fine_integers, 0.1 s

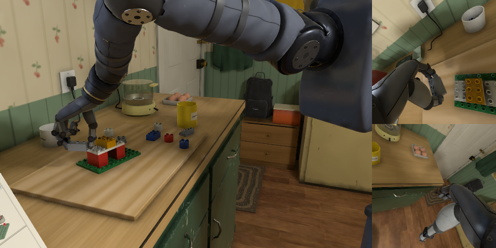R 464 -209 252, 0 0 -100, 100 0 0, 96, tips 15 -12 123, 21 106 124, 4 106 125, -13 107 122, -28 104 102. L 389 591 100, 0 1 -100, -55 -83 -1, 41, tips 15 -17 124, 23 -74 125, 6 -74 125, -10 -41 62, -21 -39 56. Base. Camera -374 703 390, 83 -46 -31, -49 -87 0
46417,-20854,25203,22216,22206,-13,9600,1494,-1202,12307,2111,10563,12425,395,10632,12533,-1255,10667,12163,-2815,10435,10224,38882,59079,10049,-30006,9028,45,4150,1534,-1736,12414,2344,-7375,12525,616,-7395,12491,-991,-4057,6184,-2071,-3937,5596,0,0,0

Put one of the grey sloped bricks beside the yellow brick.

46426,-20862,25201,22217,22209,-6,9600,1492,-1200,12307,2113,10562,12425,393,10631,12533,-1256,10666,12164,-2816,10434,10224,41184,54358,13549,-28793,12470,16,2696,1813,-5028,11454,2165,-5568,12089,544,-5653,11893,-994,-4062,5920,-2073,-3937,5403,2,4,1
